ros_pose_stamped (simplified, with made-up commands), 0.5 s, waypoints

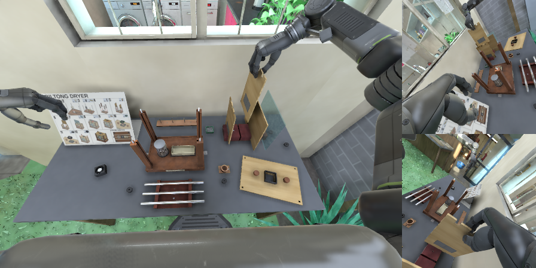R 567 -234 404, 0 13 -99, 0 99 13, 0, tips 15 38 124, 24 53 125, 7 54 125, -10 42 56, -22 41 51. L 379 449 373, 12 -17 -98, -56 80 -20, 40, tips 15 -19 124, 24 -74 126, 6 -74 125, -10 -40 66, -22 -39 60. Base. Head -2 54. Camera 66 -1 713, 59 -2 -81, -3 -100 0
right_pose: {position: {x: 0.5665, y: -0.2341, z: 0.4041}, orientation: {x: -0.002, y: 0.998, z: 0.064, w: 0.000}}
right_gripper: {position: 0.0005}
right_thumb: {thumb_x: 0.0154, thumb_y: 0.0380, thumb_z: 0.1242}
right_index: {index_x: 0.0242, index_y: 0.0532, index_z: 0.1253}
right_middle: {middle_x: 0.0068, middle_y: 0.0538, middle_z: 0.1251}
right_ring: {ring_x: -0.0101, ring_y: 0.0424, ring_z: 0.0561}
right_little: {little_x: -0.0219, little_y: 0.0413, little_z: 0.0509}
left_pose: {position: {x: 0.3791, y: 0.4490, z: 0.3731}, orientation: {x: -0.300, y: 0.948, z: -0.097, w: 0.032}}
left_gripper: {position: 0.0396}
left_thumb: {thumb_x: 0.0153, thumb_y: -0.0194, thumb_z: 0.1244}
left_index: {index_x: 0.0239, index_y: -0.0742, index_z: 0.1259}
left_middle: {middle_x: 0.0062, middle_y: -0.0739, middle_z: 0.1252}
left_ring: {ring_x: -0.0100, ring_y: -0.0399, ring_z: 0.0662}
left_little: {little_x: -0.0216, little_y: -0.0393, little_z: 0.0597}
base: {forward: 0.0000, left: 0.0000, turn_left: 0.000}
head: {pan: -0.034, tilt: 0.941}

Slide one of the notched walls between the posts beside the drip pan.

right_pose: {position: {x: 0.5183, y: -0.1505, z: 0.4668}, orientation: {x: -0.007, y: 0.998, z: 0.066, w: 0.004}}
right_gripper: {position: 0.0000}
right_thumb: {thumb_x: 0.0174, thumb_y: 0.0480, thumb_z: 0.1212}
right_index: {index_x: 0.0227, index_y: 0.0477, index_z: 0.1233}
right_middle: {middle_x: 0.0062, middle_y: 0.0490, middle_z: 0.1229}
right_ring: {ring_x: -0.0106, ring_y: 0.0420, ring_z: 0.0567}
right_little: {little_x: -0.0211, little_y: 0.0405, little_z: 0.0516}
left_pose: {position: {x: 0.3791, y: 0.4493, z: 0.3728}, orientation: {x: -0.300, y: 0.948, z: -0.098, w: 0.031}}
left_thumb: {thumb_x: 0.0153, thumb_y: -0.0196, thumb_z: 0.1244}
left_index: {index_x: 0.0238, index_y: -0.0743, index_z: 0.1259}
left_middle: {middle_x: 0.0061, middle_y: -0.0736, middle_z: 0.1252}
left_ring: {ring_x: -0.0100, ring_y: -0.0398, ring_z: 0.0662}
left_little: {little_x: -0.0214, little_y: -0.0393, little_z: 0.0598}
base: {forward: -0.0002, left: 0.0002, turn_left: 0.000}
head: {pan: -0.035, tilt: 0.941}
